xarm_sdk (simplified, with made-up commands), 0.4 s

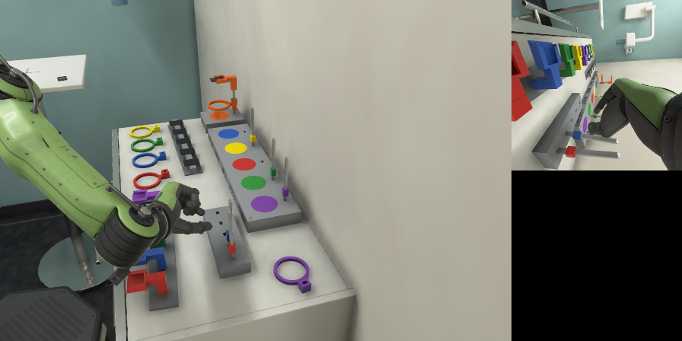R 207 -691 102, 74 -28 -62, 47 86 17, 10, tips 15 29 124, 16 65 126, 6 43 74, -10 41 66. Base. Camera -229 -1131 602, 68 49 -54, 59 -81 0
arm.set_servo_cartesian([206.8, -690.5, 101.8, 164.3, 50.2, 139.0])
arm.set_gripper_position(88)
arm.move_thumb(15.3, 29.1, 124.1)
arm.move_index(15.5, 65.1, 125.5)
arm.move_middle(6.1, 43.1, 74.2)
arm.move_ring(-10.0, 40.5, 65.8)
base.move(0.0, 0.0, 0.0)

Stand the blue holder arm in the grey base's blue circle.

arm.set_servo_cartesian([222.9, -715.8, 85.1, 174.6, 50.8, 142.0])
arm.set_gripper_position(87)
arm.move_thumb(15.1, 29.0, 124.1)
arm.move_index(15.4, 64.5, 125.5)
arm.move_middle(6.0, 43.2, 74.4)
arm.move_ring(-10.0, 40.6, 65.9)
base.move(0.1, 0.0, 0.0)
